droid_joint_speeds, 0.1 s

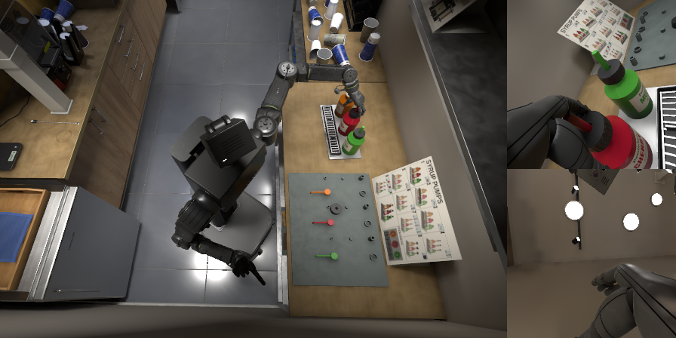R joints -20 14 -2 137 28 50 -29, 354 -243 371, 80 -18 57, -57 3 82, 81, tips 13 -10 103, 18 89 104, 3 90 105, -11 90 102, -24 88 86. L joints 90 113 -96 76 119 -59 -52, 288 684 174, -1 0 -100, -100 9 1, 81, tips 13 6 105, 20 -90 103, 5 -89 105, -8 -34 55, -18 -33 50. Torso joints 774. Base. Camera 381 -272 1275, -25 33 -91, 81 58 -1

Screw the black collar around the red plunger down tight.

[0.01, 0.00, -0.01, 0.00, -0.01, -0.01, -0.01, 0.00, 0.000, 0.000, 0.000, 0.000, 0.000, 0.000, 0.000, 0.000, 0.000, 0.000, 0.000, 0.000, 0.000, 0.000, 0.000, 0.07, -0.52, -0.16, -0.77, 0.29, -0.64, -1.01, 0.07, 0.000, 0.000, 0.000, 0.000, 0.014, 0.004, -0.002, 0.012, -0.002, 0.000, 0.000, 0.000, 0.000, 0.000, 0.000, 0.000, 0.000, 0.000, 0.00]
